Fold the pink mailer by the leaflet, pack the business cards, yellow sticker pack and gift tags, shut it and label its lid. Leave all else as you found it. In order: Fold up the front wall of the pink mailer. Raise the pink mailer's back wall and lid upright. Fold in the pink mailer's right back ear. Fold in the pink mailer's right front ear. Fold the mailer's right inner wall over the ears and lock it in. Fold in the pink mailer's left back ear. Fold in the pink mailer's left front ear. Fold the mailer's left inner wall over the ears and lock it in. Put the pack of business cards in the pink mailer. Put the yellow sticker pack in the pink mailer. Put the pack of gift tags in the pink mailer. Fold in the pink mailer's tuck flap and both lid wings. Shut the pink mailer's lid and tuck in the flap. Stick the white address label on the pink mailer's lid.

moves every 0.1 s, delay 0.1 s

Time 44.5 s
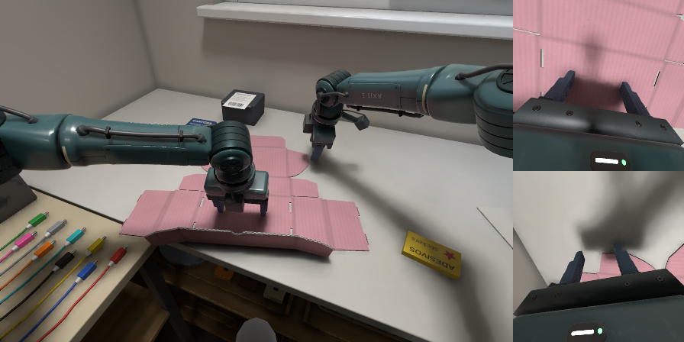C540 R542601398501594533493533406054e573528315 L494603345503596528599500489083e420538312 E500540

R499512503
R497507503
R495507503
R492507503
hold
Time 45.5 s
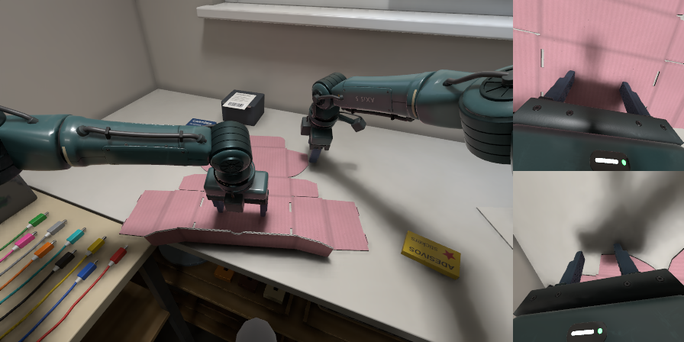C540 R542603399502595532493532406054e571530316 L494603345503596528599500489083e420538312 E500540

R492504501
R492501501
R493498501
R492494501
R493490501500500502500
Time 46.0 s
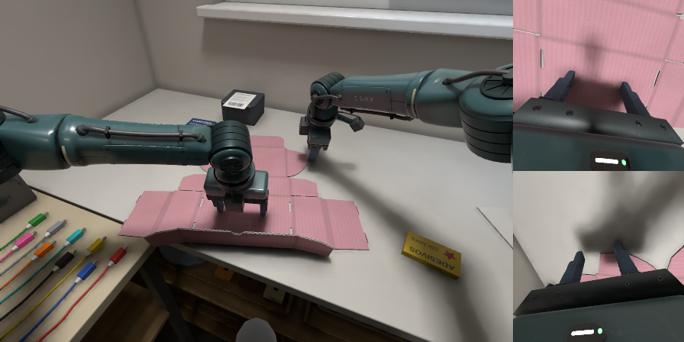C540 R540603399502595533493533406054e570529316 L494602345503596528599500489083e420538312 E500540

R491488502499502507500
R490489502499503511500
R491494501499502509500
hold
hold
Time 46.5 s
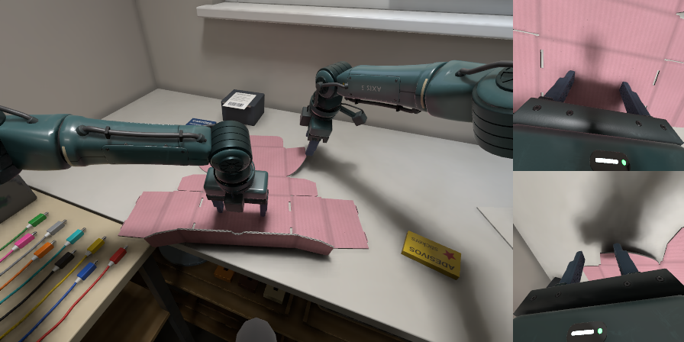C540 R539597399495595532488531406054e572528315 L494603345503596528599500489083e420538312 E500540

hold
R491498502499500506500
R487494503499501511500
R485493503498503515500
R483495502498504518500
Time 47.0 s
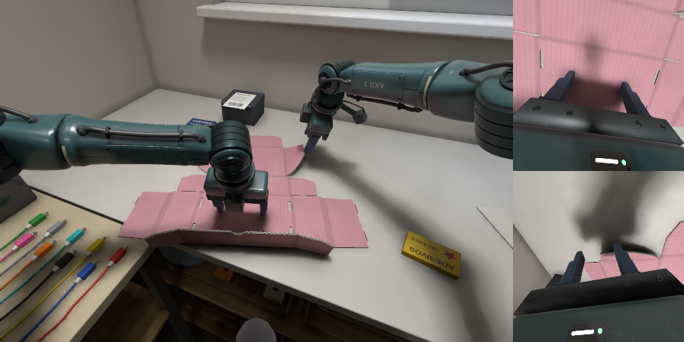C540 R537596399490594532487530406054e573528315 L494603345503596528599500489083e420538312 E500540

R480498502498504519500
R480500502497505519500
R487495501497505519500
R497490501497505519500
R494495502498505519500
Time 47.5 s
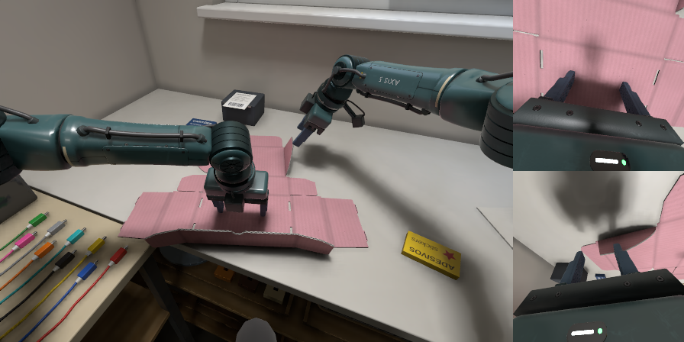C540 R530591400462588529471518406054e579532315 L494603345503596528599500490083e420538312 E500540

R486506504498506519500
R486516502498505519500
R494517501498505519500
R499520500498505518500
R500523500497505517500
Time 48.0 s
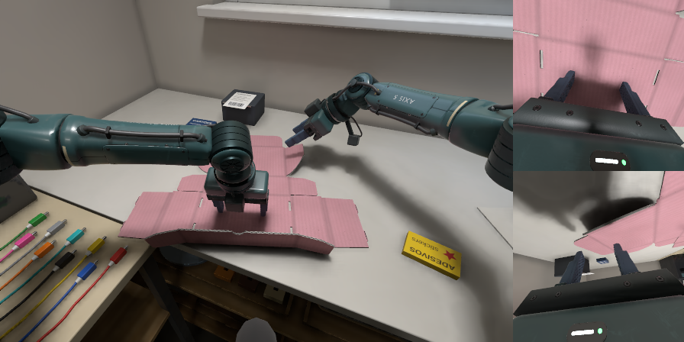C540 R526594400437571531458502409054e585542313 L494603345503596528599500490083e420538312 E500540

R500522500498503511500
R501518501499501506500
R499510501
R500506501
hold
